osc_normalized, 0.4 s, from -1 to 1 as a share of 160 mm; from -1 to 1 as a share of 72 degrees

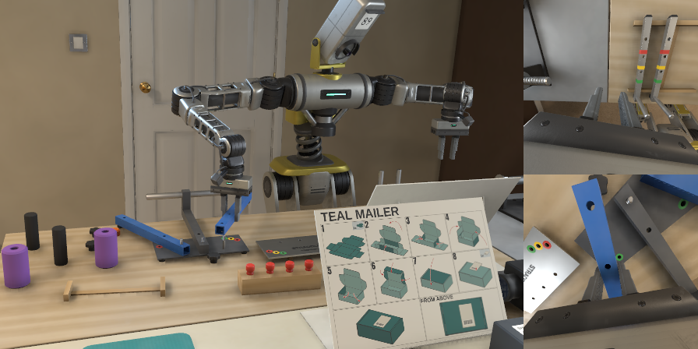R 359 -452 86, 0 0 -100, -56 -83 0, 26. L 339 307 216, 0 1 -100, -26 -97 -1, 30. Base. Camera 1816 -946 670, -89 36 -28, 36 93 4

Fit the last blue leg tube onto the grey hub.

[-0.128, 0.085, -0.069, 0.003, 0.002, -0.001, 1.00, 0.000, 0.000, 0.000, 0.000, 0.000, 0.000, 0.46, 0.000, 0.000, 0.000]
